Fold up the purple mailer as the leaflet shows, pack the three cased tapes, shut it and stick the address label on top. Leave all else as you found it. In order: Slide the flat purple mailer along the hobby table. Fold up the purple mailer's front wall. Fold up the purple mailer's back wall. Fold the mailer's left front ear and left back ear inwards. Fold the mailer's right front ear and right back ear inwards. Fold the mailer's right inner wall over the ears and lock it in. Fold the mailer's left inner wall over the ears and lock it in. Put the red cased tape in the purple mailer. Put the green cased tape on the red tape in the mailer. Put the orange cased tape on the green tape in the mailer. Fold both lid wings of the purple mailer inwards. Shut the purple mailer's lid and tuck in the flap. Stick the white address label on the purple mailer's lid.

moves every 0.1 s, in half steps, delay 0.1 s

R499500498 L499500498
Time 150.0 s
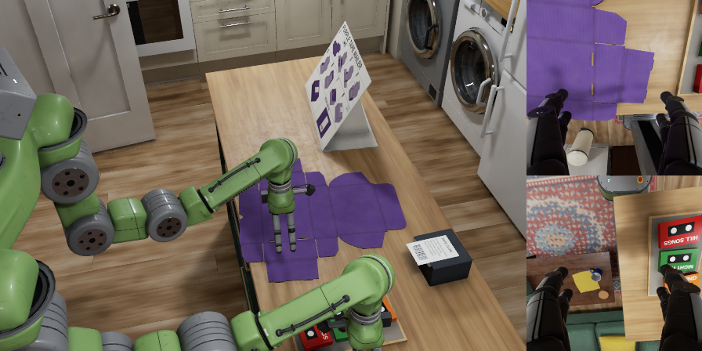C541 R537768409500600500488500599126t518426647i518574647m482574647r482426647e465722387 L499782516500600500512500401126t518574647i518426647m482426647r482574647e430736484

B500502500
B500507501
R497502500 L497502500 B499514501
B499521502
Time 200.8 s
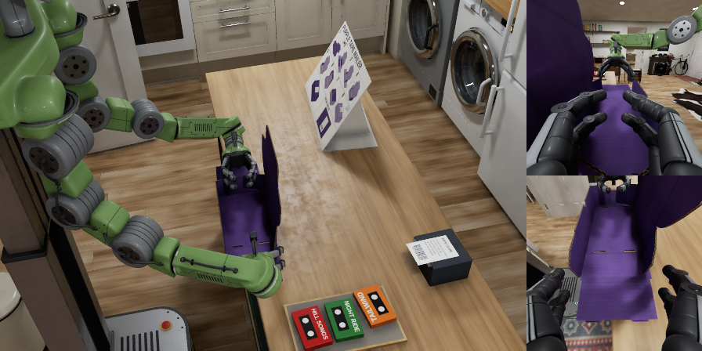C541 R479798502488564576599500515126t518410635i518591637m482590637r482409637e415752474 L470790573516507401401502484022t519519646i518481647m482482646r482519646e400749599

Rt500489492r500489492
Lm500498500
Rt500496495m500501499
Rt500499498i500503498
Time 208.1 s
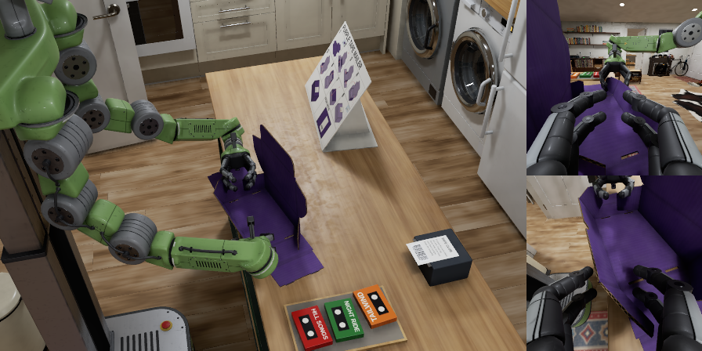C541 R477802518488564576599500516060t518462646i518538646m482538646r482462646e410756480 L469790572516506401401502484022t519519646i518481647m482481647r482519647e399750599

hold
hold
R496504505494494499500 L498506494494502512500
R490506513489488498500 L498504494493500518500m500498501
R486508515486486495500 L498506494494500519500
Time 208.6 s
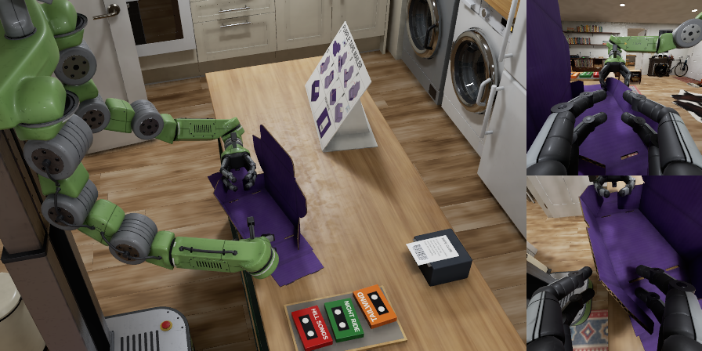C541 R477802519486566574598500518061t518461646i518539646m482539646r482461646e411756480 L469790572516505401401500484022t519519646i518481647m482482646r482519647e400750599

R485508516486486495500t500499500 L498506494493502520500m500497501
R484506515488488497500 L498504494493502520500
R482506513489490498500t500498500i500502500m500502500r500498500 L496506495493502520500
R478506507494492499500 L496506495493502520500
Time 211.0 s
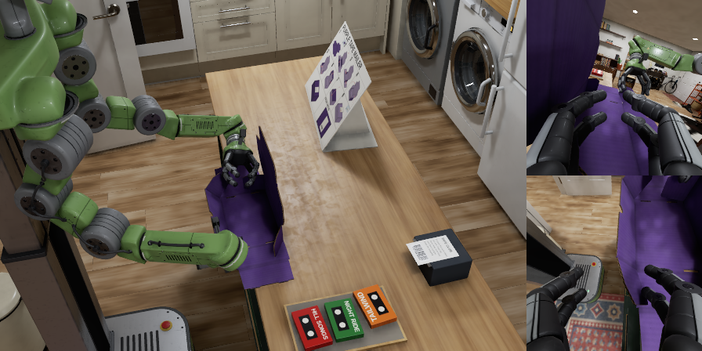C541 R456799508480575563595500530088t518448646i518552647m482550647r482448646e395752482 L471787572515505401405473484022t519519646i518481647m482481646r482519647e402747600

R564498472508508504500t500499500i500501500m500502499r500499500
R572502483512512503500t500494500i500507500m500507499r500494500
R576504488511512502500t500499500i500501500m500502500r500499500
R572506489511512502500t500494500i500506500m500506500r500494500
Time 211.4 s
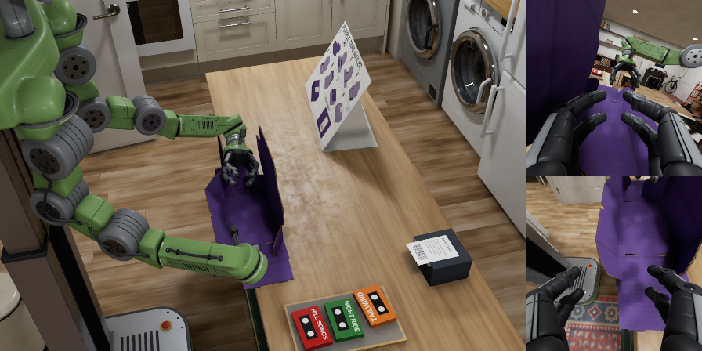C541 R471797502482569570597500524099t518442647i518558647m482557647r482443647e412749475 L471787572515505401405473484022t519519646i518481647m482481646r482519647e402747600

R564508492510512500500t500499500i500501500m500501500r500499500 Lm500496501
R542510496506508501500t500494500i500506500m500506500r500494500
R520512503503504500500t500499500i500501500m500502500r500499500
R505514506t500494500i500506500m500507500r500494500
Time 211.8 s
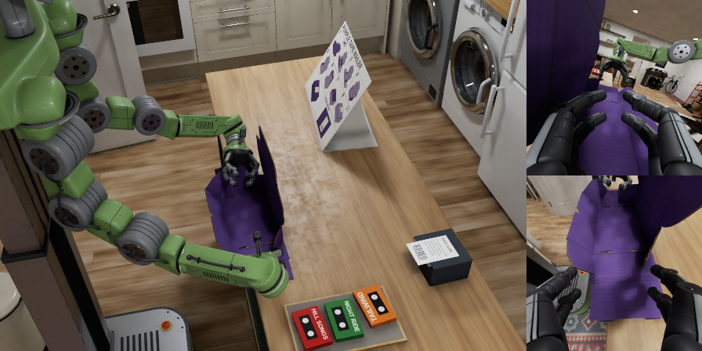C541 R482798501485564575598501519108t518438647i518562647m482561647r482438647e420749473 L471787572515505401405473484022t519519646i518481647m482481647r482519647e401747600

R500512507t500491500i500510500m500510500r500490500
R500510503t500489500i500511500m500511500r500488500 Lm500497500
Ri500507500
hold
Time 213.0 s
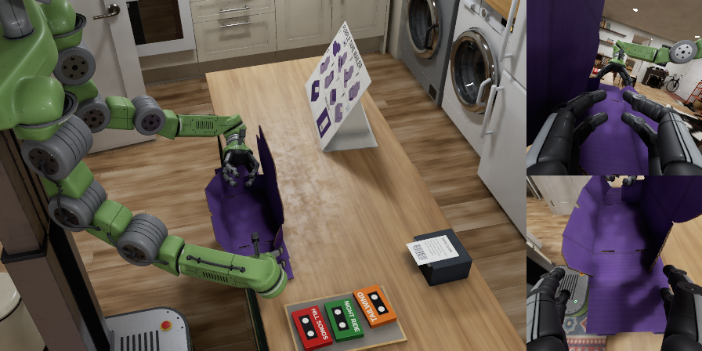C541 R479802505484564575598500521126t518422644i518577645m482578644r482423645e418751474 L471787572516506401405475483022t519519646i518481647m482483646r482519647e402747600

R498512527t500501500i500499500m500499500r500501500 Lm500492501
R502510519t500499499i500502499m500501499r500498499 Lm500491501
R504508509t500503503i500498502m500497502r500502502 Lm500491501
R505504504t500505503i500496502m500496502r500503502 Lm500490501
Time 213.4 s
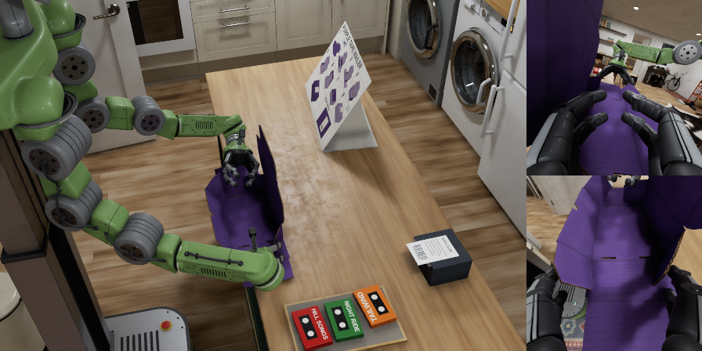C541 R478803510484564575598500522126t518420643i518580643m482580643r482420643e416753477 L471788573516507402404476483022t519519646i518481647m482484646r482519647e402747600

R507504502t500513505i500484505m500485505r500516505 Le518514521
R508504501t500525507i500466508m500466508r500534508 Lm500490501
Rt500532506i500453506m500454506r500547506 Lm500490501
R507504500t500519504i500470504m500470504r500529504 Lm500490501
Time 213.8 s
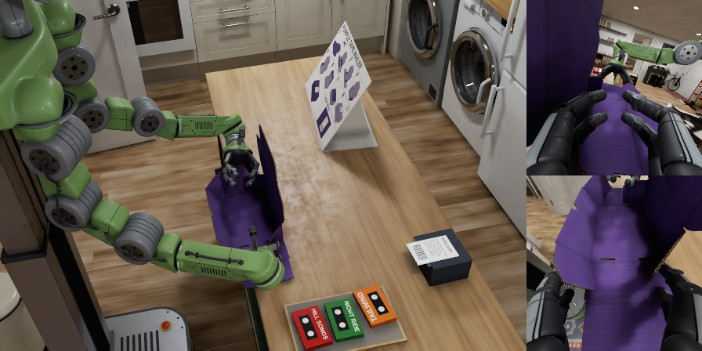C541 R478803511484564575598499522117t518433648i518566648m482565648r482435648e416753477 L471788572516507402404476483022t519519646i518481647m482482646r482519647e401748599

R507504500t500514499i500481501m500481501r500518501 Lm500490501
R508502501t500508498i500490499m500490499r500513499 Lm500490501
R510504503t500503498i500498500m500499499r500507499
R510504503t500494499i500509500m500509499r500497499
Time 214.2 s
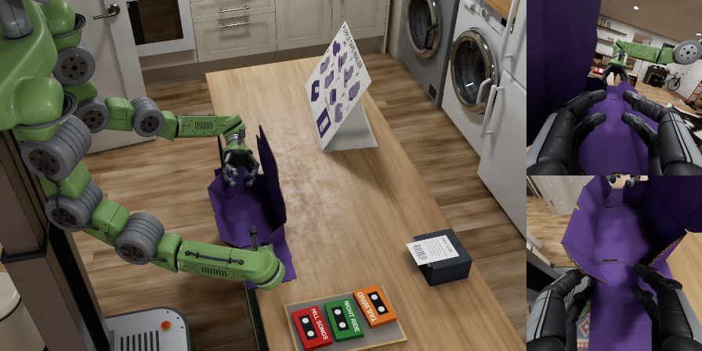C541 R479803511484564575598499522057t518459650i518532651m482532651r482462652e416752477 L471788572516507402404476483022t519519646i518481647m482480647r482519647e401748599

R510504503t500498498i500506497m500506497r500500496
R510502500t500500497i500509495m500510496r500495495 Lm500492500
R508504501t500501497i500507496m500508496r500494496
R508504501t500494498i500512498m500513497r500488497
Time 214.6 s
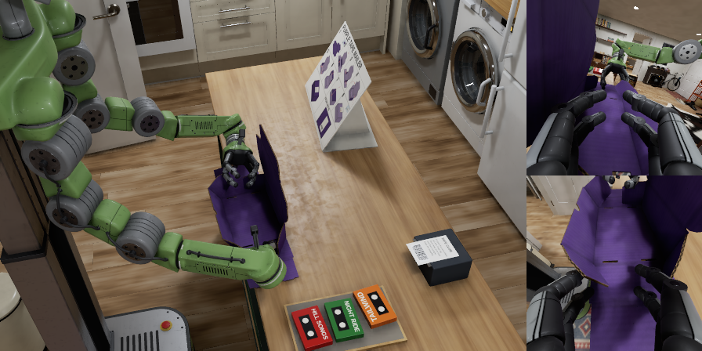C541 R479803512483564575598500522067t518455648i518538649m482538649r482460649e417752477 L471788572516507402404476483022t519519646i518481647m482480647r482519647e401748599

R508504501t500497499i500505499m500506499r500495499 Lm500493500
R510504503t500492499i500507500m500508500r500493500
R508506504t500496499i500503499m500502500r500498500
R506506505t500492499i500507500m500506500r500494500 Lm500492501
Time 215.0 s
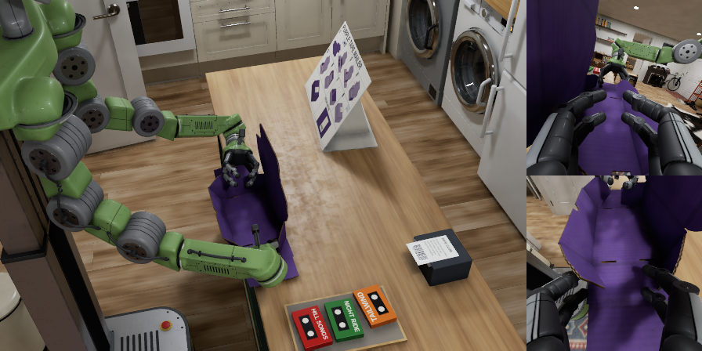C541 R480802512484564575598499522081t518450646i518548647m482549647r482451647e417752477 L471788573516507402404476483022t519519646i518481647m482481646r482519647e401748599

Rt501497500i500502500m500502500r500499500
R507506502i500501500m500501500
R508506504t500506501i500498500m500497500r500503500 Lm500493501
R508506504t500512501i500492500m500491500r500509500
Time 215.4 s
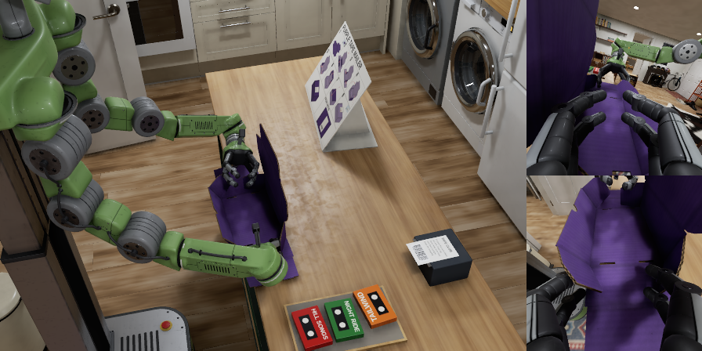C541 R480803513484564575598499522092t519444646i518552647m482553647r482448647e418752477 L471788573516507402404476483022t519519646i518481647m482480647r482519647e401748599

R508506504t500525499i500473498m500472498r500528498
Rt500534495i500456491m500456491r500544491
Rt500528495i500462491r500539491 Lm500495500
R506504501t500506499i500489498m500489498r500515497
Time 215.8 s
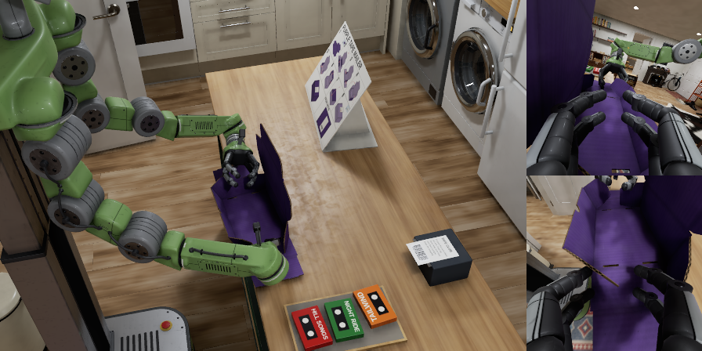C541 R481803514483564575598500522043t519468645i518528645m482527645r482469646e418752478 L471788573516507402404476483022t519519646i518481647m482479647r482519647e401748600

Rt500488504i500516506m500516506r500489504
Rt500481504i500525506m500526507r500480505 Lm500497500
Rt500508501i500500501m500501502r500502501
Rt500513499i500494499m500495499r500506499
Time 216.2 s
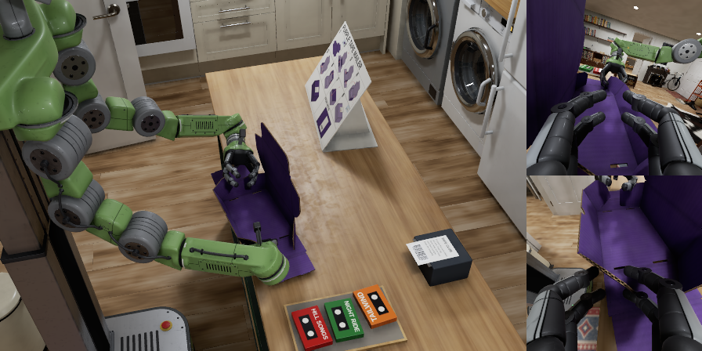C541 R481803514484564575598500522047t518466646i518529646m482528646r482471646e418752478 L471788573516507401404476483022t519519646i518481647m482479647r482519647e401748600

Rt500512499i500493499m500493499r500507499 Lm500497501
Rm500499500
Rt500502500r500499501
Ri500502501m500501501r500498501 Lm500498500
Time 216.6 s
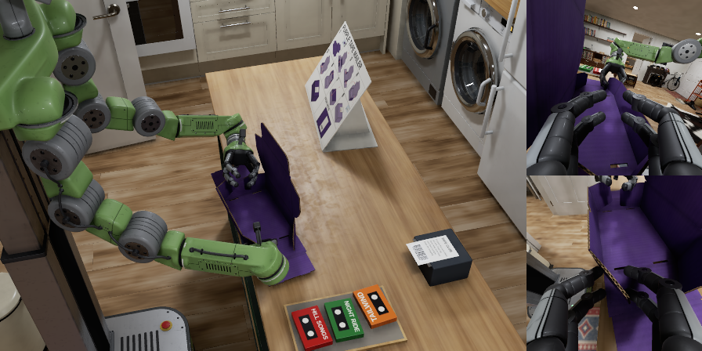C541 R481803514484564575598500522028t518477646i518521645m482522645r482479645e418752478 L471788573516507401404476483022t519519646i518481647m482479647r482519647e402748600

Rt500501501i500502501r500498501
Rt500501500i500502501m500501500 Lm500498500
Ri500502500m500501500r500498500 Lm500498500
L488528491490500507500
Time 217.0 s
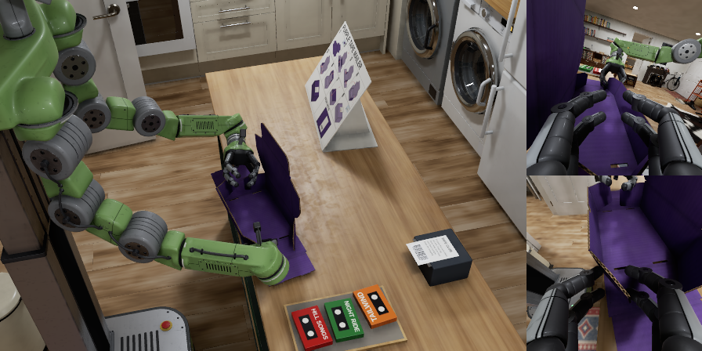C541 R481803514484564575598500522030t518477647i518523646m482523646r482477646e418752478 L471788573515507401404476483022t519519646i518481647m482480647r482519647e402748600

Rt500501500m500501500 L488530491493500498500
L487530492492500493500
L488528491492500493500m500497500
L491528492494500492500
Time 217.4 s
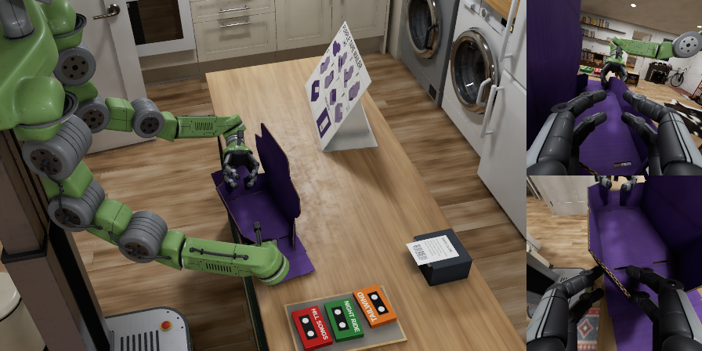C541 R481803514484564575598500522031t518477647i518525646m482524646r482476646e418752478 L471789572517507402403486482022t519519646i518481647m482481647r482519647e400750599

L491526492494498489500
Ri500501500 L491524492496498491500
L493524490494500492500
Rt500485500i500514501m500515501r500485501 L494522485494500495500
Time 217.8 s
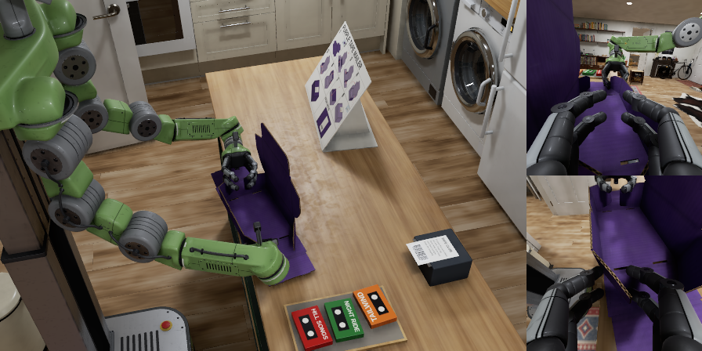C541 R481803514484564575598500522031t518477647i518525646m482524646r482476646e418752478 L471790573519507402402497480022t519519646i518481647m482481647r482519647e398751598

Rt500492500i500506501m500506501r500493501 L496522478493502498500r500501500
Rt500489500i500509500m500509500r500490500 L495522474
Rt500490500i500509500m500509500r500491500 Lr500502500
Rt500485500i500514500m500515500r500485500 L491522484493500500500r500503500
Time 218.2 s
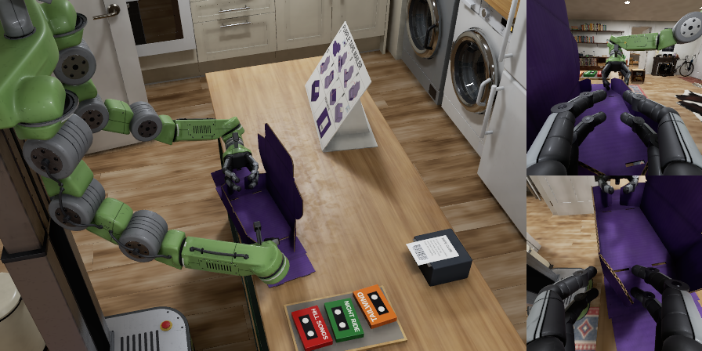C541 R481803514484564575598500522052t518466647i518534647m482533647r482466647e418752478 L472790571519507402402501481022t519519646i518481647m482480647r482517646e398751598

Rt500488500i500513500m500513500r500487500
hold
R500502497 L500502497500500500500r500504500
Lm500499500
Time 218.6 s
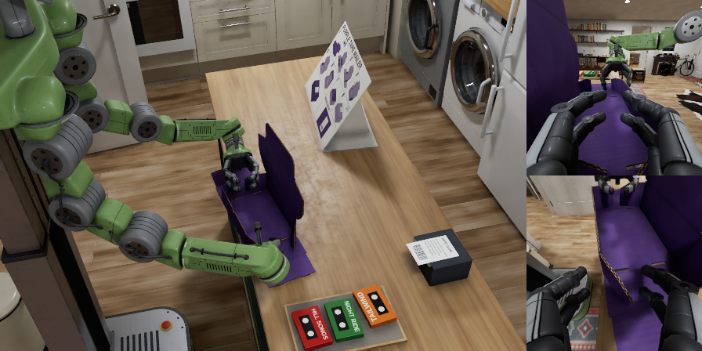C541 R481803514484564575598500522079t518452647i518548647m482547647r482452647e418752478 L472790571519508402402501481022t519519646i518481647m482480647r482518646e398751597

L498504494
Lr500501501
Lm500501500
Lm500502500r500499501
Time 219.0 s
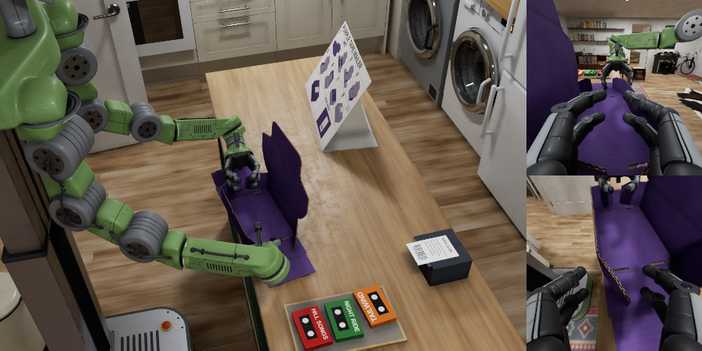C541 R481803514484564575598500522080t518452647i518548647m482548647r482452647e417752478 L473789571520509402402502480022t519519646i518481647m482479647r482522647e398751597

L492512489494500502500
R499504498 L486522481488500501500r500498500
L485526476488500501500m500502499r500499499
L488526474r500500499
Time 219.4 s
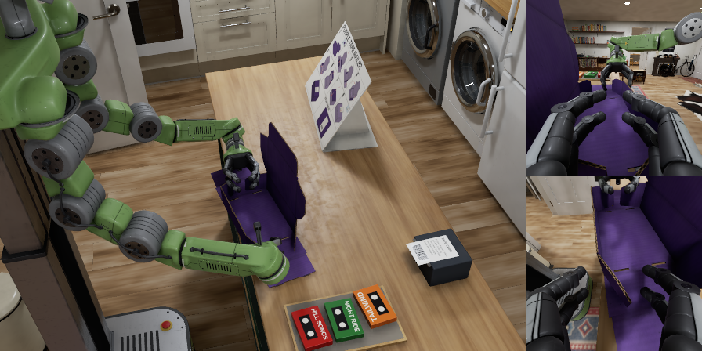C541 R481803514484564575598500522080t518452647i518548647m482548647r482452647e417752478 L472790570520505402402501480022t519519646i518481647m482481647r482518647e398752597

L491526472494502502500
L493528470r500503500
L492526476m500499501r500504501
Lr500505501
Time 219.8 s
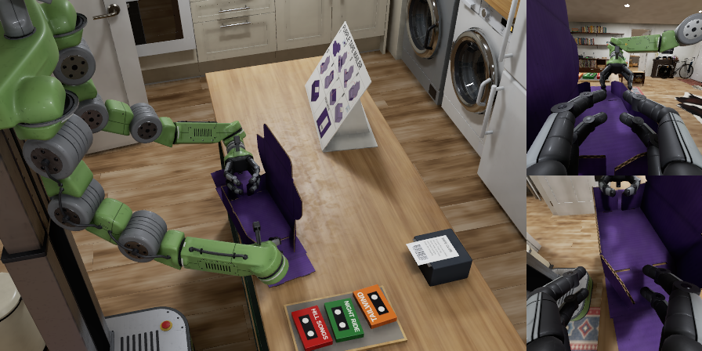C541 R481803514484564575598500522080t518452647i518548647m482548647r482452647e417752478 L473790567519505402402500481022t519519646i518481647m482482646r482516646e399752596

hold
Lr500505500
R502504499 Lm500499500
Lr500505501
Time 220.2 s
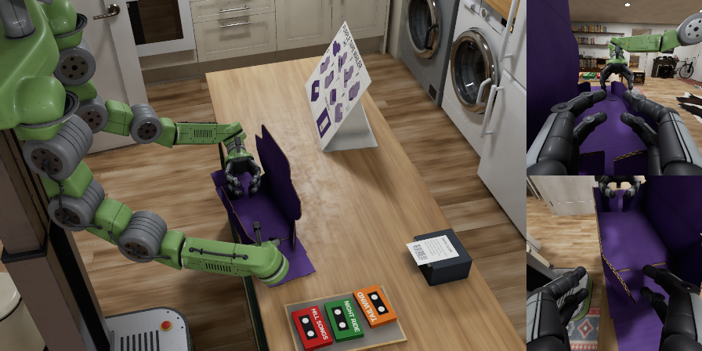C541 R481803514484564575598500522080t518452647i518548647m482548647r482452647e417752478 L473790566520505402402500480022t519519646i518481647m482482647r482518646e399752596

R514502492500502500500 Lr500505501
R534500479500508500500 Lm500498500r500505501
R547500472500512500500
R552500473498514501500
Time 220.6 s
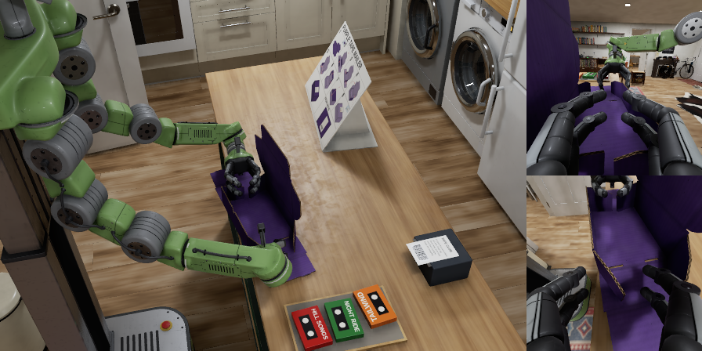C541 R487802511487564576599500517080t518452647i518548647m482548647r482452647e422751476 L473790566520505402402500480022t519519646i518481647m482481647r482519647e399752596

R553500480498512501500
R552502489500512500500
R544502502
R533504518
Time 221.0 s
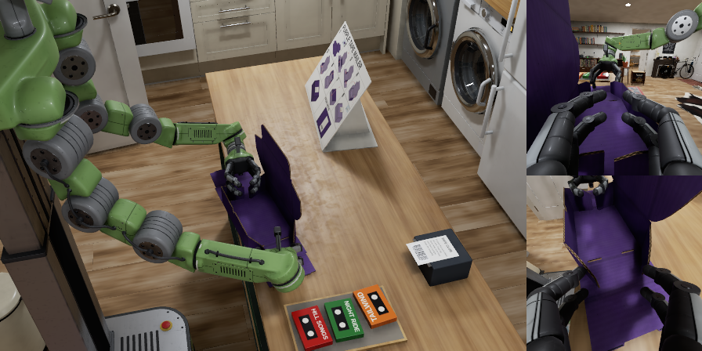C541 R496802509492564577600501509081t518452647i518548647m482548647r482452647e427749474 L473790566520505402402500480022t519519646i518481647m482481647r482520647e399752596

R519506526499496498500
R502508529499490498500
R492508529500490500500
R486508528500490500500 L486524488r500503500
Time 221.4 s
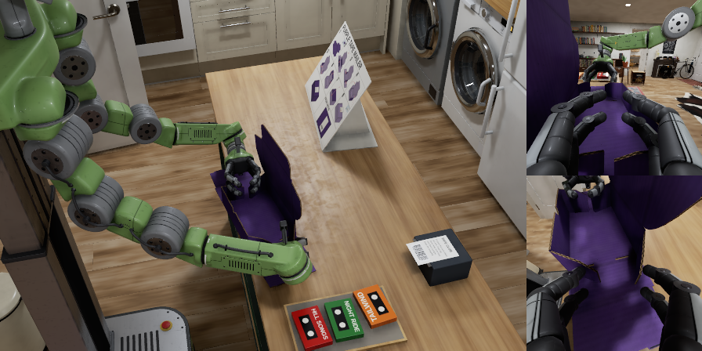C541 R498802515489564576599500514081t518452647i518548647m482548647r482452647e432747475 L473790566520505402402500480022t519519646i518481647m482481647r482520647e398752596

R485506526500492500500 L486524485
R485504526500492500500 L486524485
R488504527500494500500 L488524484
R488504531500496500500t501498500i500499500
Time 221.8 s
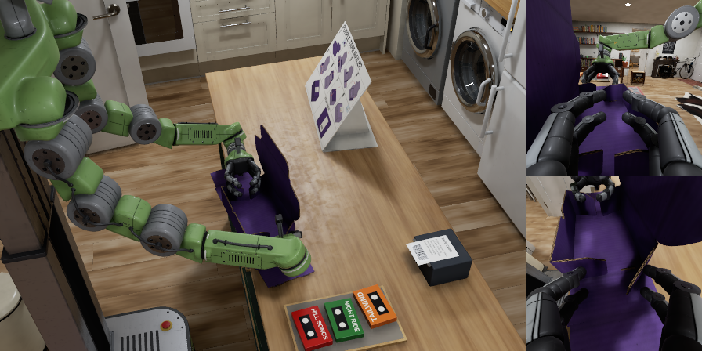C541 R494802521484564575598500521081t518453647i518549647m482548647r482452647e430748479 L474790565520505402402499480022t519519646i518481647m482480647r482520647e398752596

R488504534t501498499 L488524487r500502500
R486504535501498502500i500498500 L488524487r500501500
R481506534i500493501 L486524485
R478506534500496500500t501497500i500485502 L485524484m500501500r500498500
